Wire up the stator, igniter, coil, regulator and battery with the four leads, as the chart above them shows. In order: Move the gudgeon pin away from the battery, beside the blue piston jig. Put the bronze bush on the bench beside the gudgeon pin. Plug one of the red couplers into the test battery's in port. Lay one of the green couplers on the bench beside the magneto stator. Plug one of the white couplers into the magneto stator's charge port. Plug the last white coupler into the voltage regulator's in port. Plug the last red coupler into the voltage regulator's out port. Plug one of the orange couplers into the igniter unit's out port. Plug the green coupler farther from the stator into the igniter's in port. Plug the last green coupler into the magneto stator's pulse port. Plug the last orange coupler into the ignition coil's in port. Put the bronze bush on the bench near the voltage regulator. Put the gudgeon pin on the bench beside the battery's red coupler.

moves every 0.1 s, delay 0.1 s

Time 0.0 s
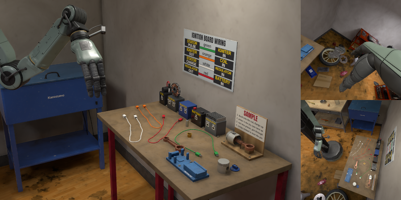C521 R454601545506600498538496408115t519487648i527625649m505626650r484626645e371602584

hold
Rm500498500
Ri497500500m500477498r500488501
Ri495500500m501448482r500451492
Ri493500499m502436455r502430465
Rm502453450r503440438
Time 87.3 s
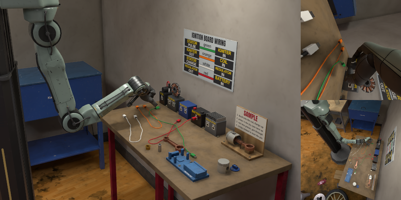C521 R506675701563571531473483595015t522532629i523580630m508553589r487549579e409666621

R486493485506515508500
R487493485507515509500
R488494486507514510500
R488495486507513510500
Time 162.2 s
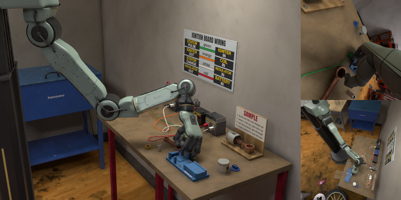C521 R536684581458591500551524417038t520517638i520596640m508552590r486548580e458645610

R513500501501501498500
R516500505502503496500
R517500506503505495500
R519500507504506493500
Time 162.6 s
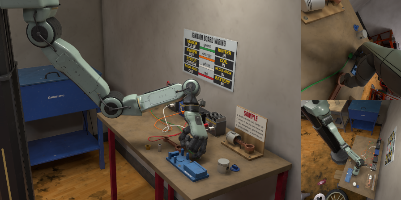C521 R542685583462592505548524416038t520517638i520595640m508552590r486548580e463642609

R518500509505507491500
R516500509505507491500
R510500506503504494500
hold
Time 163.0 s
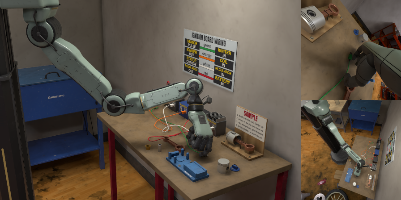C521 R550685586473595513543524413038t520517638i520595640m508552590r486548580e464640609

hold
R500500500
R501500501501501499500
R505500505502505495500
R509500510504510492500
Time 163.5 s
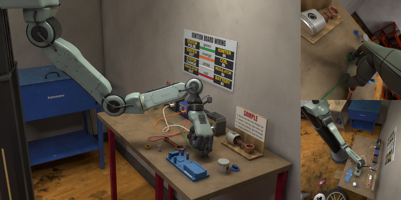C521 R550685587476596514542524413038t520517638i520595640m508552590r486548580e464641609

R510500512504512490500
R508499511504513490500
R504497506502511492500
R500494502500509493500
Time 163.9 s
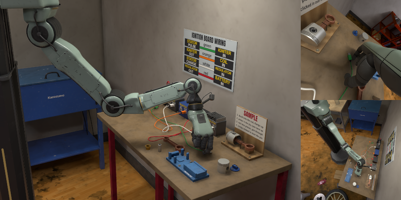C521 R555684592493597523529524407038t520517638i520596640m508552590r486548580e462642611

R499494500499508494500
R499493500499508494500t500502497i500498497
R499494501499508495500t502505491i502495491
R499495501499509496500t502508491i502492491
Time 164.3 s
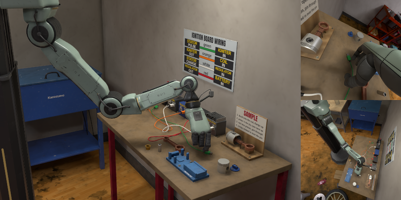C521 R555682592505598521519520404036t520518637i520594638m508552590r486548580e459645612

R499495500499511494500t502510494i502491494
R498495501498514493500t501510498i501490499
R497495501497515493500t500500499i500499499m500500499
R496496501496515493500t500506497i501494497m500500497r500500497
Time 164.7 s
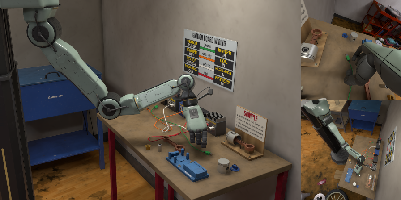C521 R555679592518597517502516401018t522530629i523582631m508552590r486548580e458646614

R495498501496515493500t500494500i500498500m500501500r501500500
R495498501496515493500t500499501m500500501r500500501
R495499501495514494500t500501502
R494500501495514494500t500504500
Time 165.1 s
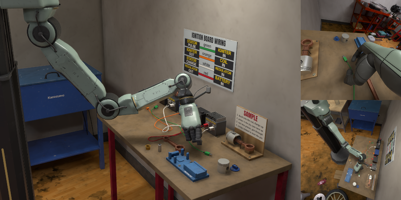C521 R553678592532595503479510403019t522528629i523581630m508552590r487548580e455648617

R494500501495514494500i500499500
R494500501494514494500t501507497i502492497m500500498r500500498
R495500501494514495500t500501500i500499500m500501500r501500500
R496500502494514495500t500502500i500499500r500500499
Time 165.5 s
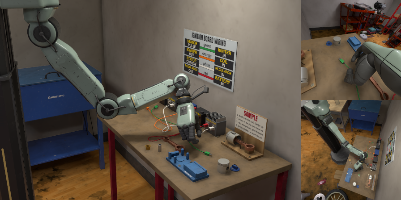C521 R551678592539591489461506408011t522534627i524576629m508552589r486548579e455648620

R497500501495511496500t500498501i499504501m500500501r500500501
R498500500496508498500
R499499500498504499500
hold
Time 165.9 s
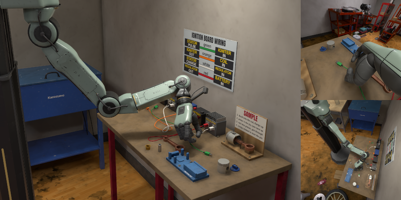C521 R550678591541588477448502415014t522533628i523580630m508552590r487548580e456647622

R500500500
hold
R502501499500501500500
R508507493501505502500
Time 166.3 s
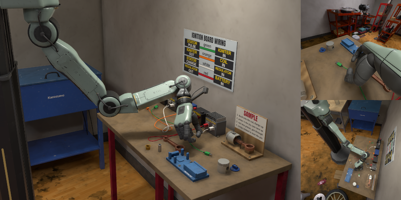C521 R550678591541588476447502415014t522533628i523580630m508552590r487548580e456647622

R514512487501508504500
R516513486501509505500
R514511487501508504500
R513509488501507504500
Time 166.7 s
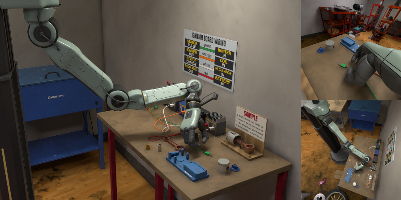C521 R557684585531591472436499423015t522533628i523580630m508552590r487548580e468636620

R511510490501506503500
R508511493501504502500
R505513495501503501500t500502500i500498500
R502510498
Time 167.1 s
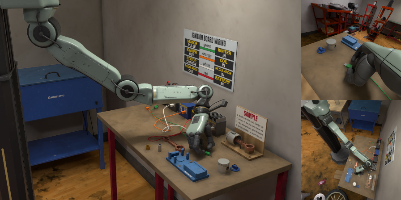C521 R560689582527592472431498427014t522533628i523580630m508552590r487548580e478625619

R500506499500500500500t500500501i500500501
R500503500t500502500i500499500
Rt500504498i501495498m500500498r500500498
Rt501510497i502490496m500500496r500500496
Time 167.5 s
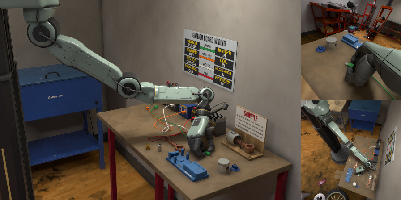C521 R560690582527592472431498427010t523535628i523577630m508552589r487548579e478624619

Rt501512496i502488495
Rt502517493i503485493m500500496r500500496
Ri502488495m500500496r500500497
Rt501514494i502486494m500500496r500500497
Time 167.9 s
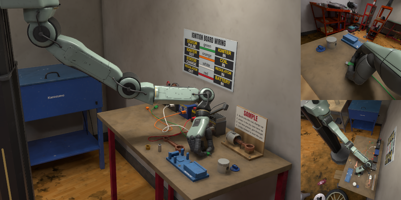C521 R560690582527592472431498427000t523543627i525571628m508552584r487549574e478624619

Rt501515492i502484492m500500496r500501497
Rt502517491i504482491m500500496r500501497
Rt502519490i504481490m500500496r500501497
hold
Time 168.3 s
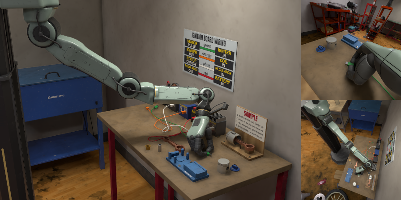C521 R560690581527592471431498427000t523543628i524571630m508552578r487550571e478624619

Rt502519489i504481489m500501498r500501497
R500500500
R500495500
R500490501500499500500i504481488m500501499r500501499
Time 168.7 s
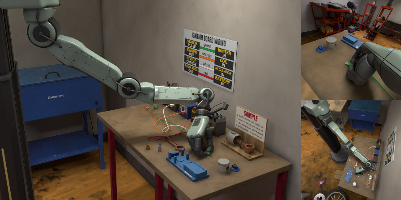C521 R560689581527592472431498427000t523543628i524570630m508553577r487551568e478625619

R499485503500497498500
R496483505499495496500
R494482510498494495500
R491483516498493494500
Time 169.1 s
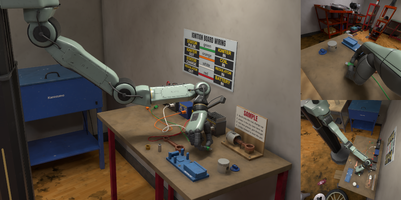C521 R558681585535590473437501422000t523543628i524570630m508554576r487551567e471634620

R489483520498492494500
R488484523498491494500
R486485528498490493500
R482486534498489492500
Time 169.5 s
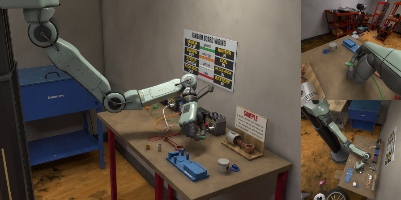C521 R554674595545586476448504415000t523543628i524570630m508554576r487551567e458645624

R479487538498487492500
R476490542498486493500
R474494544498486494500
R474497544499486494500
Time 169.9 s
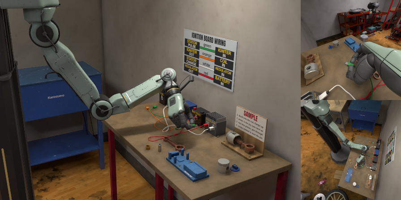C521 R544669613559580484467506406000t523543628i524570630m508554576r487551567e441655629

R474499545499486496500
R474500546499485498500
R476501546499485499500
R477502546499486501500
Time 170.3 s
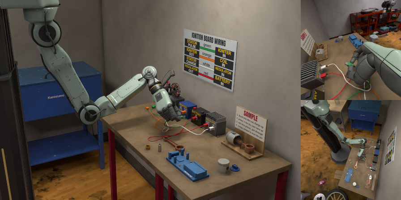C521 R533669634564577497489505401000t523543628i524570630m508554576r487551567e427661631

R479504547498486502500
R481505547498485504500
R484506548498485506500
R487508549497485507500
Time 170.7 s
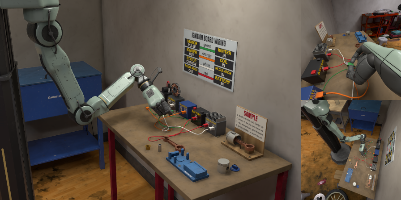C521 R525671655559580508510502401000t522543628i524570630m508554576r487551567e421662634

R495511549496485508500
R504514548496485509500
R513516540496485509500
R520516530495485510500
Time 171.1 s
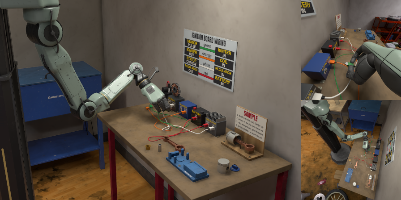C521 R525677676546588513532498405000t522543628i524570630m508554576r487551567e425659642

R520513519495487509500
R517508511497490507500
R511504505499494504500
hold
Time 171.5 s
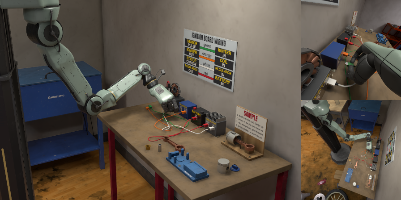C521 R532682682534593514546497411000t522543628i524570630m508554576r487551567e432655645

hold
R500500499500500500500
hold
R503500501499501498500
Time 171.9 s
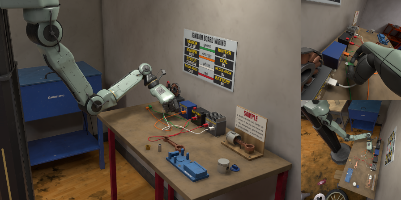C521 R532682682534593514547497412000t522543628i524570630m508554576r487551567e432655645

R507500504499502494500
R508499505499502494500
R507500504
R506500503
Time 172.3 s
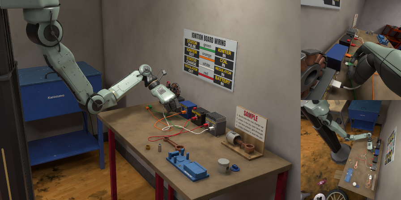C521 R536682684540591512544492411000t522543628i524570630m508554576r487551567e433654647

R505500503
R504499503
R504500502
R504501502
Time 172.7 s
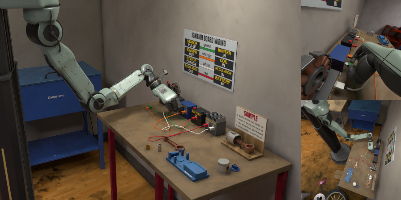C521 R537681684540591512544492411000t522543628i524570630m508554576r487551567e434653648

hold
hold
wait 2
R502501501
R500501500
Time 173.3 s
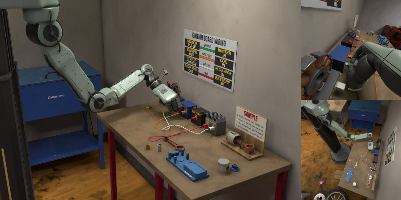C521 R537681684540591512544492410000t522543628i524570630m508554576r487551567e434653648

R498501499
hold
R500501501
R502501502t503518490i504481487
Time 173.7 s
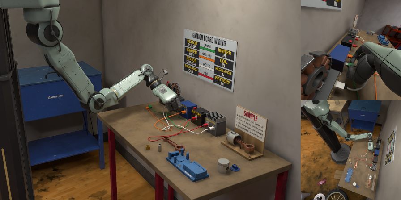C521 R537681684540591512544492411000t522543628i524570630m508554576r487551567e434653648

R504501502
R504501502
R503501502
hold
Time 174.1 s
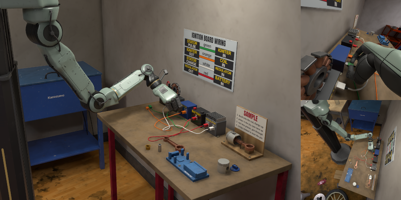C521 R537681685540591512544492410000t523543628i525570630m508554576r487551567e434653648

hold
hold
hold
R502501501
hold
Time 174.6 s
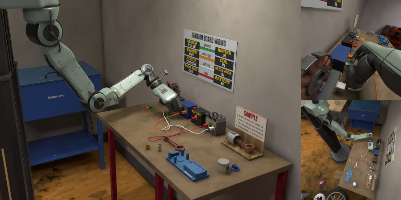C521 R537681685540591512544492411000t523543628i525570630m508554576r487551567e434653648

hold
R503500501
R504500501
R504500502
hold
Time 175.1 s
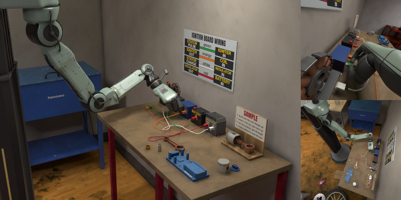C521 R537681685540591512544492411000t522543628i525570630m508554576r487551567e435653649

hold
R503502502502499501500
R502502502504499502500
R503502501
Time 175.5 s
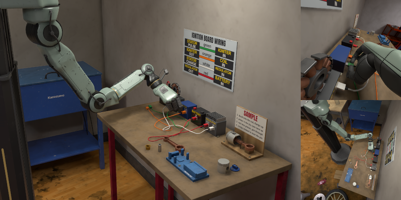C521 R537681685539591514544495410000t522543628i525570630m508554576r487551567e435653648

R503502501501500501500
R503502502
R504501503
R504502503
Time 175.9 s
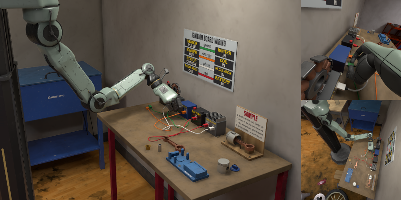C521 R537681685539591514544496410000t522543628i525570630m508554576r487551567e435653648

hold
R503502502
hold
hold
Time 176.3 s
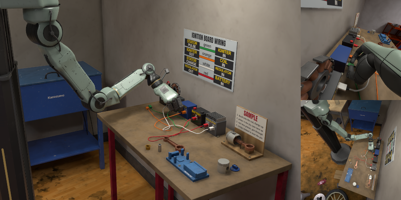C521 R538681685539591515544496410000t522543628i525570630m508554576r487551567e435653649

hold
hold
R503503501498500499500
R503503502495500498500t504519490
R504502503496499498500
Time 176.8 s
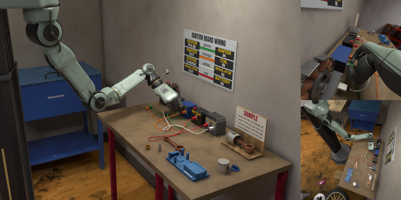C521 R538681685540591511544492410001t522543628i525570629m508554576r487551567e435652649

R504501503
R503501503
hold
hold
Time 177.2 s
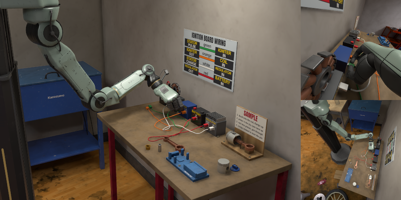C521 R539681685541591511544490411001t523543628i525570629m508554576r487551567e435652650

R502500501t502510495i502490494
R501500501t500499500i500499500
Ri500501500
R500500500t500499500
R496502497499500500500t500499500i500501500
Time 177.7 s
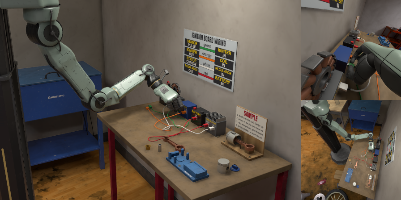C521 R539681686541591511545490411002t523541628i525571630m508554576r487551567e435652649

R491504494498500499500t500498500i500501500
R488506492498500499500t500498500i500502500
R488507492498501499500i499502500
R493503495t500499500m500499502r500499502
